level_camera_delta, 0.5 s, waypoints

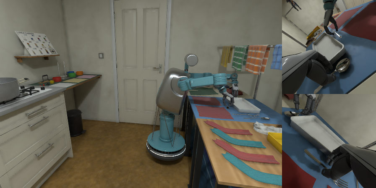R 826 519 1379, 0 100 0, 97 0 -26, 22, tips 15 28 125, 21 65 125, 4 66 125. L 1009 507 1593, 0 100 0, 15 0 99, 18, tips 15 -30 124, 21 -64 125, 4 -64 125. Base. Camera 1322, 0 29 96, 100 0 0

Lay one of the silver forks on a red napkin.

R498512498501501500499t500500500i500500500m500499500 L501518497500500500501t500500500i500500500m500500500
